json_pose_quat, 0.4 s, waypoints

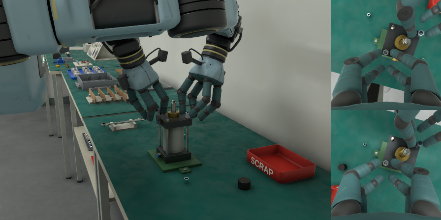R 452 -49 126, -41 -11 -90, -27 96 0, 17, tips 19 -16 130, 19 17 131, -19 12 130, -19 -12 130. L 363 -7 126, 36 10 -93, 27 -96 0, 13, tips 19 15 130, 19 -14 130, -19 -10 129, -19 9 129. Base. Camera 120 -714 359, 35 89 -29, 93 -36 -1
{"right": {"position": [0.452, -0.049, 0.126], "rotation": [0.216, 0.133, -0.967, 0.029], "gripper": 0.017, "thumb": [0.019, -0.016, 0.130], "index": [0.019, 0.017, 0.131], "middle": [-0.019, 0.012, 0.130], "ring": [-0.019, -0.012, 0.130]}, "left": {"position": [0.363, -0.007, 0.126], "rotation": [0.025, -0.972, -0.134, -0.190], "gripper": 0.013, "thumb": [0.019, 0.015, 0.130], "index": [0.019, -0.014, 0.130], "middle": [-0.019, -0.010, 0.129], "ring": [-0.019, 0.009, 0.129]}, "base": [0.000, 0.000, 0.000]}

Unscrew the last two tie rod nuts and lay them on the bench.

{"right": {"position": [0.454, -0.053, 0.126], "rotation": [0.214, 0.030, -0.976, 0.008], "gripper": 0.020, "thumb": [0.019, -0.018, 0.131], "middle": [-0.019, 0.017, 0.131], "ring": [-0.019, -0.017, 0.130]}, "left": {"position": [0.363, -0.004, 0.127], "rotation": [0.006, -0.981, -0.031, -0.191], "gripper": 0.018, "thumb": [0.019, 0.017, 0.131], "index": [0.019, -0.017, 0.131], "middle": [-0.019, -0.017, 0.131], "ring": [-0.019, 0.017, 0.131]}}
